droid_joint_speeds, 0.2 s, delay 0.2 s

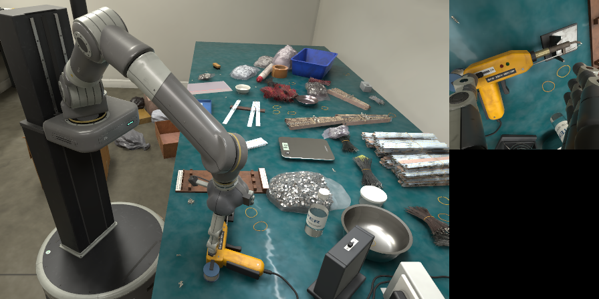R joints 30 47 21 80 -21 71 -123, 673 -114 87, -3 25 -97, 1 97 25, 152, tips 0 -94 175, 30 90 178, 0 90 178, -30 90 178. Torso joints 672. Base. Camera 915 -699 727, -35 77 -54, 90 44 5

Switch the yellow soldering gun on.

[-0.01, -0.03, 0.01, 0.05, 0.01, -0.03, 0.03, 0.00, 0.000, 0.000, 0.000, 0.000, 0.000, 0.000, 0.000, 0.000, 0.000, 0.000, 0.000, 0.000, 0.000, 0.000, 0.000, 0.00]
